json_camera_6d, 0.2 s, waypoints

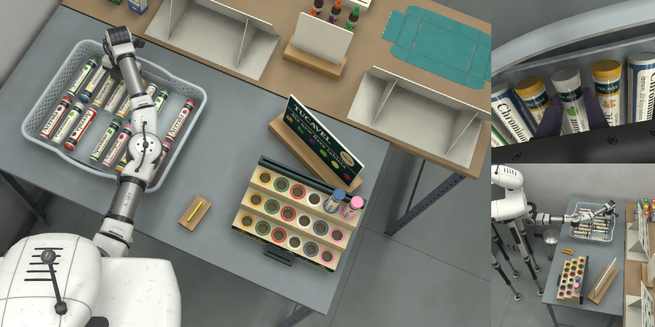R -391 -252 1810, -12 48 87, 91 40 -9, 28. Base. Camera 2494, 7 -37 -93
{"arm": {"position": [-0.391, -0.252, 1.810], "rotation": [0.393, -0.782, 0.483, 0.911, 0.403, -0.089], "gripper": 0.028}, "base": [0.000, 0.000, 0.000]}

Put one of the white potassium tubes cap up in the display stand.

{"arm": {"position": [-0.390, -0.258, 1.794], "rotation": [0.393, -0.782, 0.483, 0.911, 0.403, -0.089], "gripper": 0.000}, "base": [0.000, 0.000, 0.000]}
